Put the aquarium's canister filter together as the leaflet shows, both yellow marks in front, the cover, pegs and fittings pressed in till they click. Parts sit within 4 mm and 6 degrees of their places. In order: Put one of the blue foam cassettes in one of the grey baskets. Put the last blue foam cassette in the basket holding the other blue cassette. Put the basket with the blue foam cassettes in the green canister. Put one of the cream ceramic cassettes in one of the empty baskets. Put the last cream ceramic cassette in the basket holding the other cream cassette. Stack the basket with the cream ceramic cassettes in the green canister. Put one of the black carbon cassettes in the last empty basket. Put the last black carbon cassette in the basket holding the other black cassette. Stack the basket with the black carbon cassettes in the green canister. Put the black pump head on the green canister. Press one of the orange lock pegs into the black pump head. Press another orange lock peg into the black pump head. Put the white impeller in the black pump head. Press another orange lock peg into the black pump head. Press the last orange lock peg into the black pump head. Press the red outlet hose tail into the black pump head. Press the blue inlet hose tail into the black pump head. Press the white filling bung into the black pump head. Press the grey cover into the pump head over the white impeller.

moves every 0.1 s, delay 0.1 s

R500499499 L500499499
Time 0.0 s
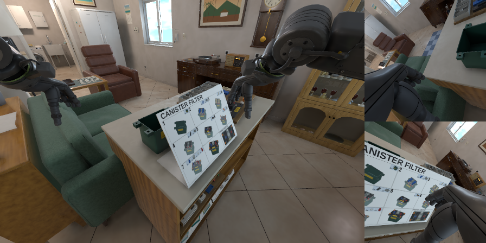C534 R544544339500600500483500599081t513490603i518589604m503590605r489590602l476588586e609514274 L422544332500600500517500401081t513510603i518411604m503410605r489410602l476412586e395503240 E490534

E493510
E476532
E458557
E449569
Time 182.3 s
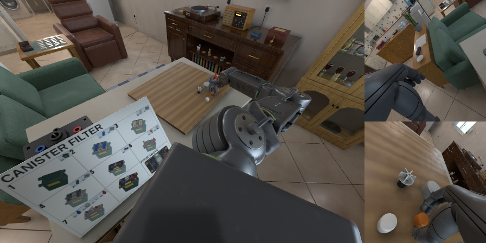C552 R549633415500600500477500597032t512517604i520561605m505561605r491534555l482533550e581571324 L371538231500600500589500455081t513510603i518411604m503410605r489410602l476412586e428497154 E437552

Rt500502500i500498500m500498500
Rt500504500i500495500m500496500
Rt500504500m500496500
Rt500504500i500495500m500496500
Rt500503500i500495500m500496500
Rt500503500i500495500m500496500
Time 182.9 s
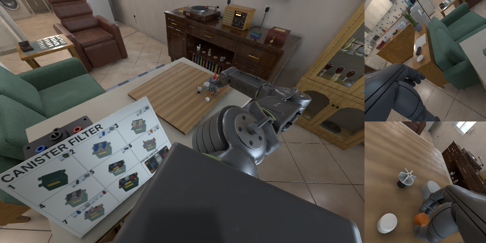C552 R549633414500600500477500597021t512522604i520555605m505556605r491534555l482533550e581571324 L371538231500600500589500455081t513510603i518411604m503410605r489410602l476412586e428497153 E437552

Rt500503500i500495500m500496500
Rt500503500i500495500m500495500
Rt501500500i500499500m499500500
Rt501511497i499495498m500496498r500500499l501500499
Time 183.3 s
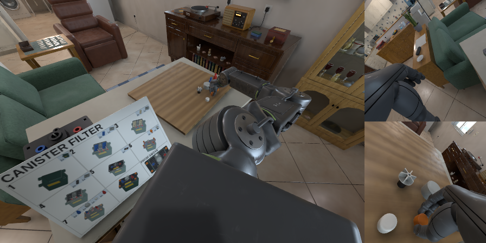C552 R549633415500600500477500597018t512522605i520551606m505553606r491534555l482533550e581571324 L371538231500600500589500455081t513510603i518411604m503410605r489410602l476412586e428497154 E437552

Rt502522492i498491496m499491495r500500497l501500498
Rt503529488i498487494m500487494
R501498499t503527489i498487495l501500498
R500491499i498486495m500486494r500500498l501500498
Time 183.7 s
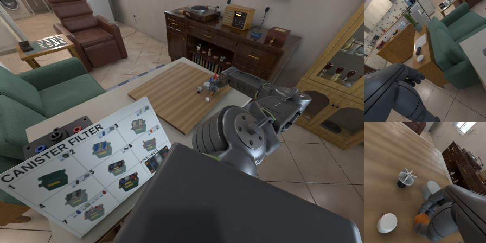C552 R549633414500600500477500597014t513525604i520551605m506553605r491534553l482533548e581571324 L371538231500600500589500455081t513510603i518411604m503410605r489410602l476412586e428497153 E437552

R499482498500499500500r500500498
R494470496500497500500r500500498l500500498
R487462492500493500500r500500498l500500498
R471462485500490500500e505492496
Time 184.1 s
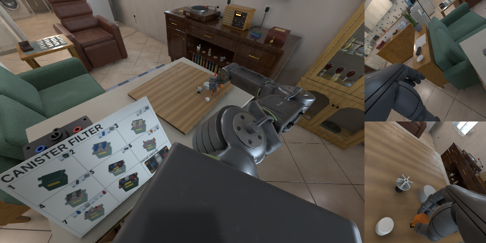C552 R547625414500600500474500597014t512525604i520550605m507552605r492534550l482533545e583568323 L371538231500600500589500455081t513510603i518411604m503410605r489410602l476412586e428497153 E437552

R456467479500488500500r500501498l500501498
R446475474500487500500
R441480472500486500500
R439483471500486501500r500501499l500501499e495495509
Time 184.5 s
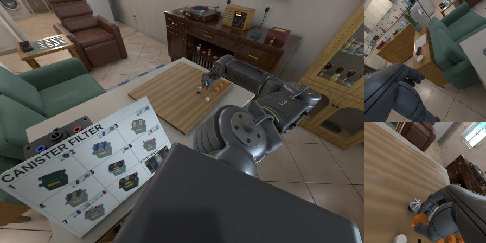C552 R531616406501600501460500592014t512525604i520550605m507552605r492534549l482534544e583566324 L371538231500600500589500455081t513510603i518411604m503410605r489410602l476412586e428497154 E437552

R438484471500486501500e492497512
R438484471500486501500e488498516
R438484471499485500500
R439485470499485500500t504527488m498486493r500501499
